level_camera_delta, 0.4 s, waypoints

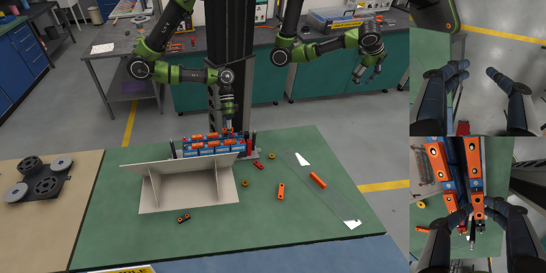R 56 716 803, 0 100 0, -8 0 100, 15, tips 0 -15 145, 12 17 147, -12 17 146. L 691 593 941, 0 100 0, 99 0 16, 29, tips 0 24 145, 12 -22 146, -12 -22 146. Base. Camera 859, -5 69 73, 100 7 0

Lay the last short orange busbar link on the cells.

R502503500502499501486t500514495i500487496m500487495 L501500499500499500500t500500500i500500500m500501500 B500499500
